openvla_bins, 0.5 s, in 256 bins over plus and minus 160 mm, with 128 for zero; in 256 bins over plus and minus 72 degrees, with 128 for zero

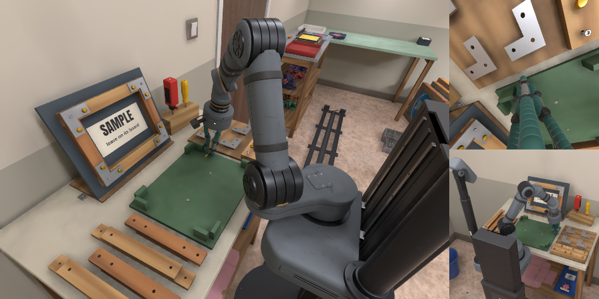R -52 4 906, -18 71 68, 96 26 -3, 16. Base. Camera 582, 7 -78 -62

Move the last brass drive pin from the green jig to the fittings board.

151 88 110 131 136 124 28 128 128 128
